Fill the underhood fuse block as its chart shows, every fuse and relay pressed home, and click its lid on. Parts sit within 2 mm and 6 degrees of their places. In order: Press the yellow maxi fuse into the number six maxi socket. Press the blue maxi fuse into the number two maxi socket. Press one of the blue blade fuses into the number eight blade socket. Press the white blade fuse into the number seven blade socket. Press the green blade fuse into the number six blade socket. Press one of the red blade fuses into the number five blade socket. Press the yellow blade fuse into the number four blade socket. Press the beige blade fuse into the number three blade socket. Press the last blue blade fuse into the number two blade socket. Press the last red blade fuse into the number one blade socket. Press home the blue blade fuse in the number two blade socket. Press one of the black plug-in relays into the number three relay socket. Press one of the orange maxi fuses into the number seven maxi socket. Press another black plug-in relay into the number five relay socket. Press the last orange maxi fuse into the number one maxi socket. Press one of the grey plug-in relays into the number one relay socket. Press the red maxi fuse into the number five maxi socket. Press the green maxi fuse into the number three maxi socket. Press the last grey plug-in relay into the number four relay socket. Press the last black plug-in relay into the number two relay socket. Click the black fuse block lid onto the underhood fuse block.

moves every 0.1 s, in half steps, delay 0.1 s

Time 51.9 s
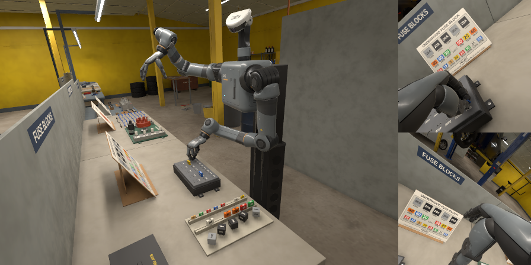C520 R436519539501600501404501471096t517487622i529606623m506607625r482607621e471512623 L482637528491599496587510547000t515458622i524444625m506443625r486458556e574596481

L500500498500500498500t502487495i499507497m500507497
Lt500501500i500499500m500499500
Li500499500m500499500
L502498500t500501500i500498500m500498500
L502492500t500501500i500498500m500498500
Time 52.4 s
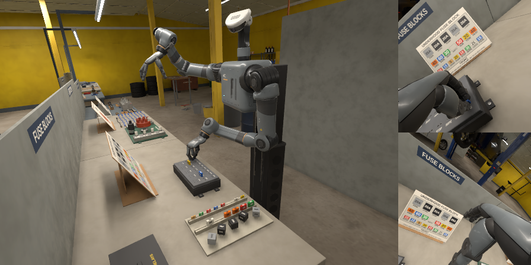C520 R435519539501600501404501471096t517487622i529606623m506607625r482607621e471512623 L482637528492600496588510547002t515460623i525442625m506441625r486458556e574596481

L500482498t500506499i500495499m500495499r500501502
L502472496t501509500i501495500m500494500r500501505
L507468489500496500500i500497500m500497500r500501505
L520468467498484500500i500499500r500501506
L532472444500470500500t501501501m500501500r500501505
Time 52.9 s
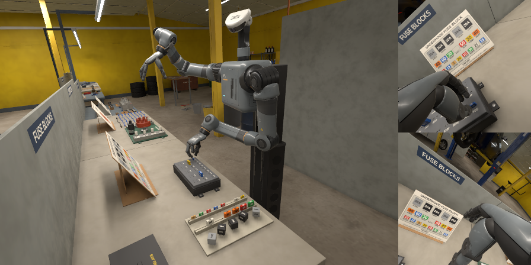C520 R435519539501600501404501471096t517487622i529606623m506607625r482607621e471512623 L483631526492600495586510550016t516469623i525436625m506436625r487459561e575596481

L547482418500458500500r500501504
L557490397500450500500r500500503e559488485
L563498386498446500500e560484483
L565500384498444500500e561482489
L565500384500442500500e560480495
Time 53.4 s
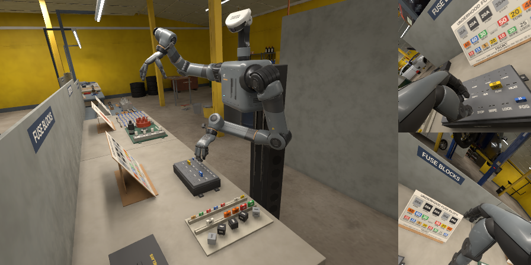C520 R435519539501600501404501471096t517487622i529606623m506607625r482607621e471512623 L497627501494600492558510581016t517469624i525437625m506437625r487460567e589593479

L563500384500442500500e554478500
L565502384498444498500e549476502
L565502384498444498500e546476519
L565500384498442500500
L565500384498442500500
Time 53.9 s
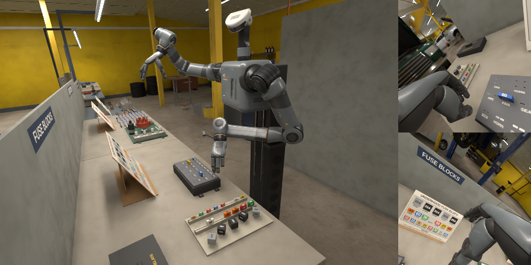C520 R435519539501600501404501471096t517487622i529606623m506607625r482607621e471512623 L515627469499600491510509599016t517469624i525437625m506437625r487460567e604587480

L563504386498444498500
L560514390500446498500
L548530410500452500500e491504513
L535546438498460500500e485508508
L518550468498474498500
